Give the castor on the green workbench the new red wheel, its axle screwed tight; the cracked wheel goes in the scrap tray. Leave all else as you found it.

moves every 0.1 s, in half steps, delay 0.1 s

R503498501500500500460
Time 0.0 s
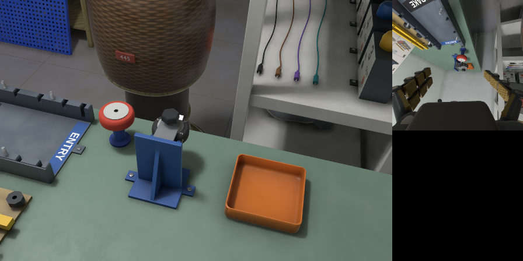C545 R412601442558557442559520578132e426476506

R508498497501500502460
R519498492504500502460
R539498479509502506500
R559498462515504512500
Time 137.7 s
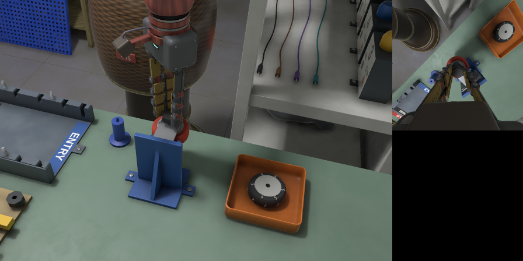C545 R492626390500600500542500409030e480483464

R499496503501584497500
R499496503499566498500
R499496503499552498500
R499496503501544497500
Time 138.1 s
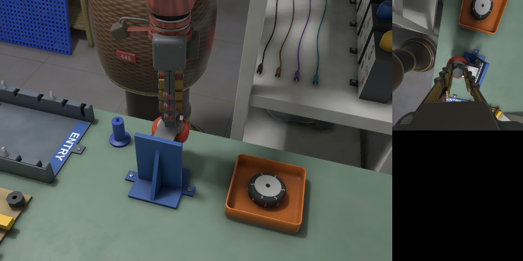C545 R492626390500600500498500400030e480483464

R499496503499542498500
R499496503499542498500
R499496503501542497500
R499496503499542498500
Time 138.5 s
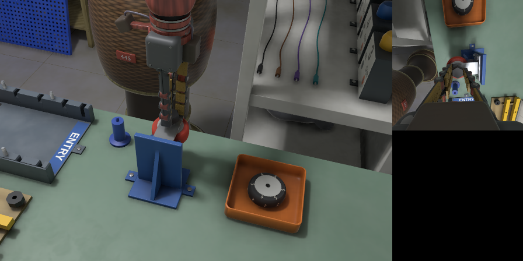C545 R492626390499600500463500407030e480483464

R499496503499542498500
R499496503498542497500
R499496503498544497500
R499496503498544497500
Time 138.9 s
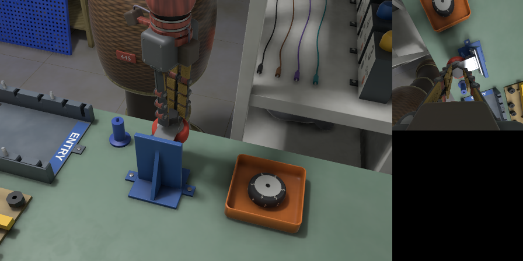C545 R492626390500600500436500423030e480483464

R499496503499542498500
R499496503499542498500
R499496503499542498500
R499496503498542497500
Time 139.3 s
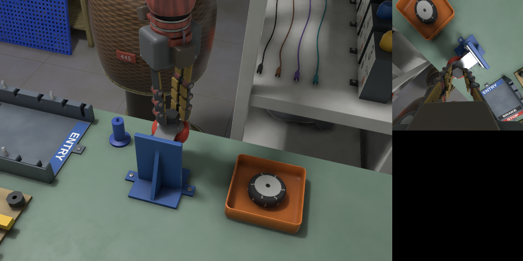C545 R492626390499600500416499445030e480483464

R499496503498542497500
R499496503499532498500
R499496503499522498500
R499496503500498500500
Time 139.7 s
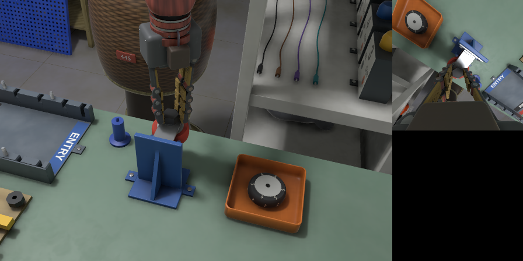C545 R492626390500600500408500462030e480483464

hold
hold
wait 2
R499496503500508500500
R499496503500516500500
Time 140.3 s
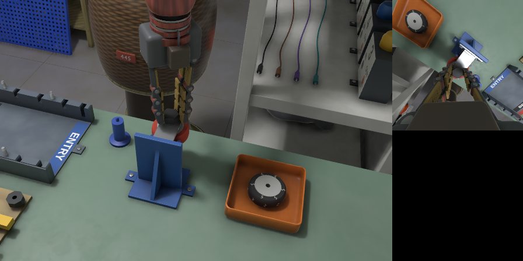C545 R492626390500600500408500460030e480483464

R499496503500518500500
hold
hold
R498496504500510500513
hold
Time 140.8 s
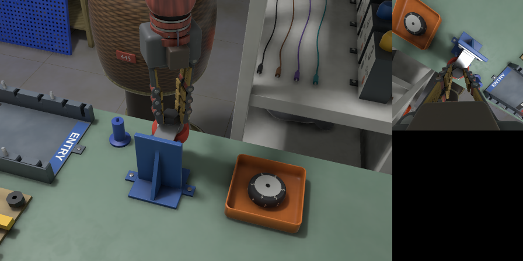C545 R492626390500600500407499464031e480483464

hold
hold
hold
hold
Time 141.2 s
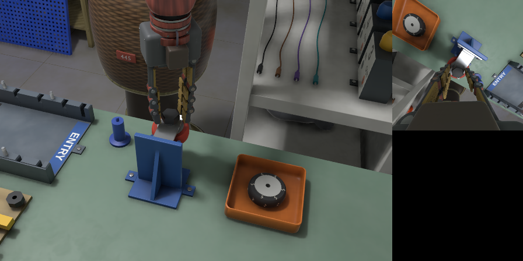C545 R492626390499600500406499467044e480483464

hold
hold
R499484503
R501468504
R500442507
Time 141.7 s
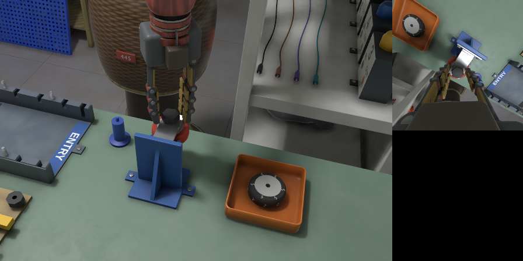C545 R492625390499600500405499468044e480482464

R502424513500500500526
R505418525
R508428540
R508448540
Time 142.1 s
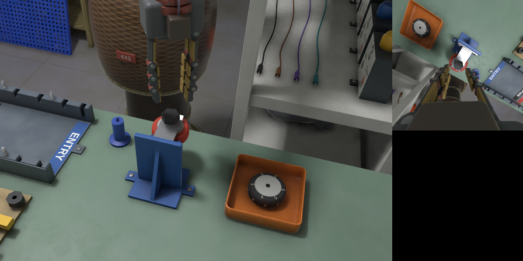C545 R493612393499600499405499468044e479476473

R507468529
R503486515
hold
hold
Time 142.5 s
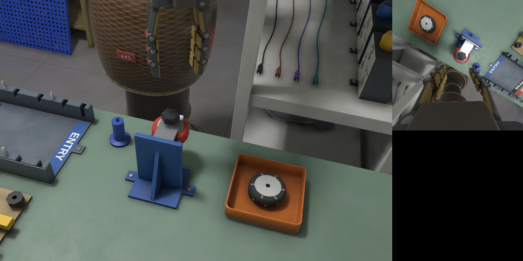C545 R494605399499600499405499468068e478472481

hold
hold
hold
hold
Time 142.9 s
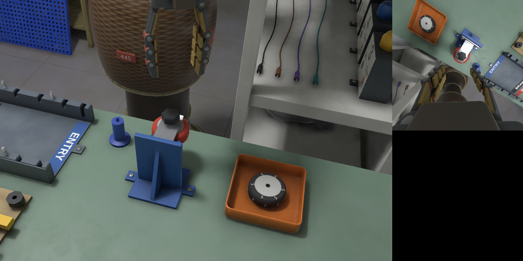C545 R494605399499600500405499468070e478472481

hold
hold
hold
hold
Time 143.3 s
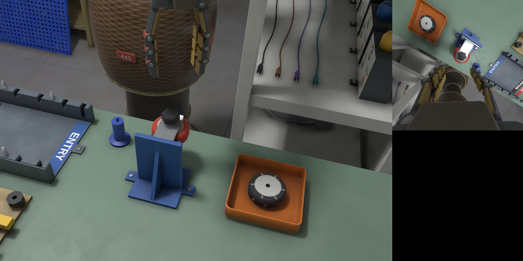C545 R494605399499600500405499468070e478472481

hold
hold
hold
hold
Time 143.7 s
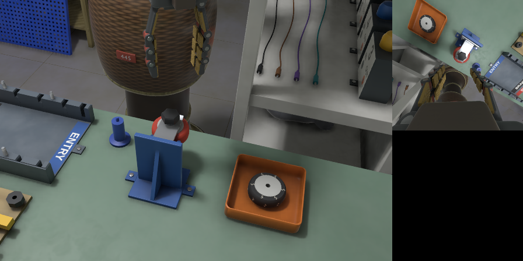C545 R494605399499600500405499468070e478472481

done
